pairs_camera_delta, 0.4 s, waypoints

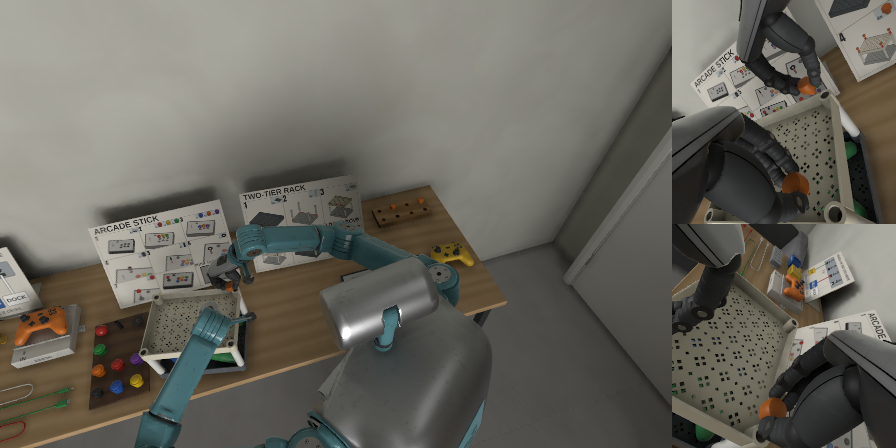R -314 179 1151, 4 65 76, -100 -3 7, 17, tips 15 28 124, 21 61 126, 4 60 125. L -311 280 1061, 4 66 75, 59 59 -55, 17, tips 15 -29 124, 21 -61 126, 4 -60 125. Base. Camera 1207, -3 -66 -75

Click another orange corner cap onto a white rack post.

R: position x=+1 y=+1 z=+10 grip=-14 thumb thumb_x=+2 thumb_y=+19 thumb_z=-6 index index_x=-1 index_y=-14 index_z=-5 middle middle_x=+0 middle_y=-6 middle_z=-2 | L: position x=+5 y=+8 z=+3 rotation rx=+0.4 ry=+0.2 rz=-0.2 grip=-15 thumb thumb_x=+2 thumb_y=-20 thumb_z=-6 index index_x=-1 index_y=+15 index_z=-5 middle middle_x=+0 middle_y=+6 middle_z=-3 | base forward=+0 left=+0 turn_left=+0.0
